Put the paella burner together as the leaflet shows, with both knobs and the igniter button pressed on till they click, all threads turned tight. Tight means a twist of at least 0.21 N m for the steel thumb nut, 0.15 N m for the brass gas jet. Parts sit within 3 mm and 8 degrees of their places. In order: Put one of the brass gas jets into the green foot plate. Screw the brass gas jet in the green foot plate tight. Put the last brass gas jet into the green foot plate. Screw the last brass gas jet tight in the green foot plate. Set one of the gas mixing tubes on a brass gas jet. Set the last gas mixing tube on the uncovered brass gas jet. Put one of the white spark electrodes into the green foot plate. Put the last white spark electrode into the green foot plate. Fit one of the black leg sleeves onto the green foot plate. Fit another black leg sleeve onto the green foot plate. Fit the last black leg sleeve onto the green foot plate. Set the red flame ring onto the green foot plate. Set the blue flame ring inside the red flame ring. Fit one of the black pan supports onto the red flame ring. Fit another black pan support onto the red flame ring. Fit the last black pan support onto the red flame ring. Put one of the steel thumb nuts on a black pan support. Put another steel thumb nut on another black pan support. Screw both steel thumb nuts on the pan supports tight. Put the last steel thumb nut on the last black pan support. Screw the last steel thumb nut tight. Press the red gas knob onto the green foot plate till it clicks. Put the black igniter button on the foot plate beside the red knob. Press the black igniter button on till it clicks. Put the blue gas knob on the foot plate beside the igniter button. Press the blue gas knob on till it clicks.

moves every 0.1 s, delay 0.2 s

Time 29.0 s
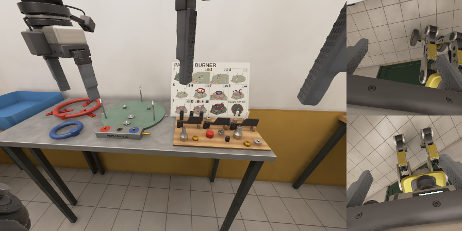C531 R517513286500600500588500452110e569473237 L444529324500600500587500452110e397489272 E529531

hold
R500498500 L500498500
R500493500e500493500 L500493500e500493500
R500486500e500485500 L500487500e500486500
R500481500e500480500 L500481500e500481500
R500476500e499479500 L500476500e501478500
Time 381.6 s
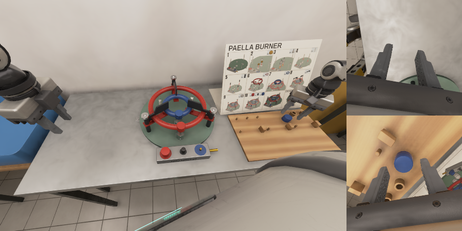C552 R629614340500600500418500558051e621527277 L418582305500600500504500600038e380531244 E478552

R500509499
R499504500
hold
hold
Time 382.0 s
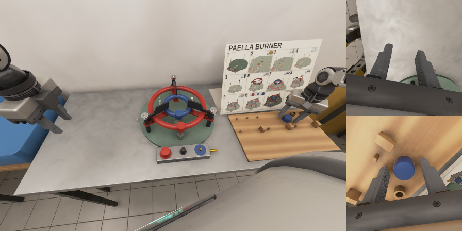C552 R629620340500600499418500558051e621528279 L418582305500600500504500600038e380531244 E478552

R500500500501500500462
hold
hold
hold
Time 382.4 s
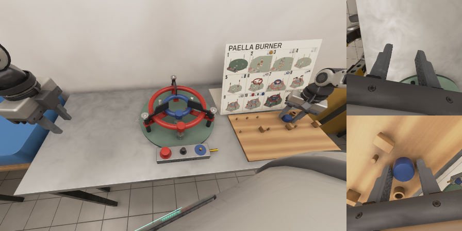C552 R629620340500600500418500558033e621528278 L418582305500600500504500600038e380531244 E478552

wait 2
R499492500
R497484500
R492478500500501500500
R486477499499503500500
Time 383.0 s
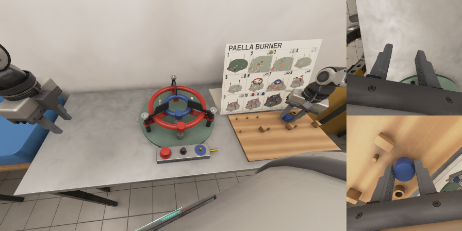C552 R629617340500600500418500558033e621527277 L418582305500600500504500600038e380531244 E478552

R476481499499504500500
R466488498500506500500e502500493
R454494496500508500500
R444498493500510501500
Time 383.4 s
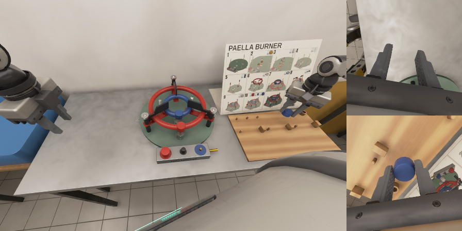C552 R618608339501600500422500563033e622525273 L418582305500600500504500600038e380531244 E478551

R438500491500511501500
R438500488500512500500
R439500485500512500500
R440500482500512501500
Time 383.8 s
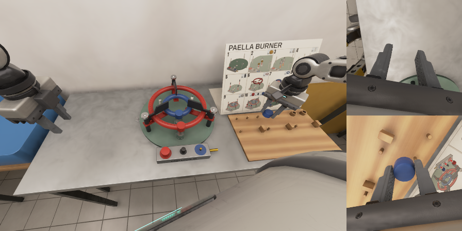C552 R589608335501600500435500576033e622525275 L418581305500600500504500600038e380531244 E478552

R441500479499512501500
R442499477499511500500
R443499475500511500500
R444500472500512500500
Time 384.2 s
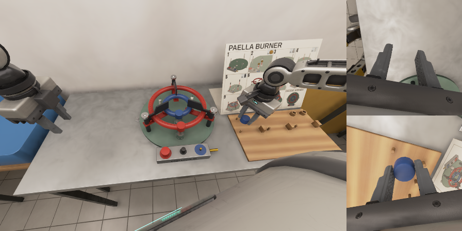C552 R566607326501600500447500585033e619529284 L418581305500600500504500600038e380531244 E478552

R446500470500512501500
R447500468499512501500e475517536
R450500466499512500500
R454501467500510500500
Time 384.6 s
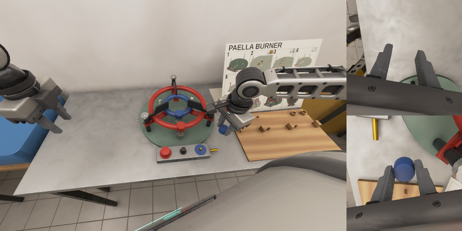C552 R539607312500600500464500593033e611538298 L418581305500600500504500600038e380531244 E478552

R465504473500508500500
R477506481500506500500
R489504490
hold
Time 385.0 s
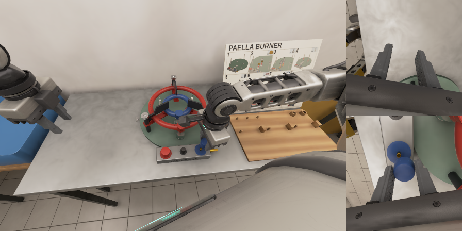C552 R526609302501600500474500596033e597546310 L418581305500600500504500600038e380531244 E478552

hold
hold
R500501500
R500503500
R500504500499500501500
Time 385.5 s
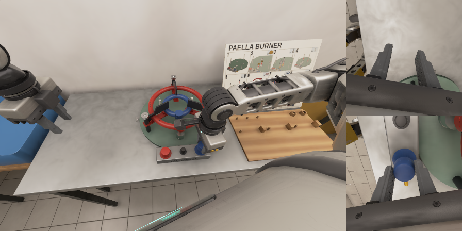C552 R525609301500600500474500597033e596547311 L418581305500600500504500600038e380531244 E478552

R500504501
R500505501
R500505500
R500505500
